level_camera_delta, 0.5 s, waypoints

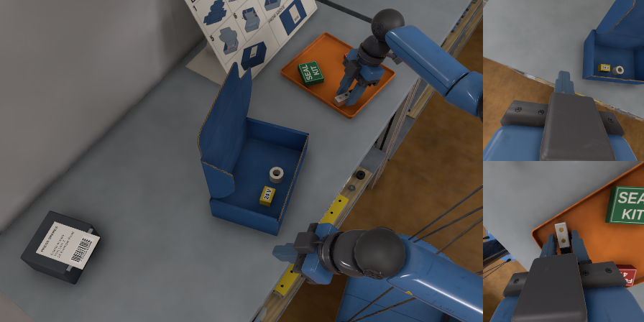R 244 995 826, -30 94 -15, -45 0 89, 32. L 44 856 330, -63 72 29, 40 -2 92, 0. Base. Camera 1818, -3 85 53, 100 4 0

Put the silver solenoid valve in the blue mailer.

R501481500500501500481 L500500500 B500500500
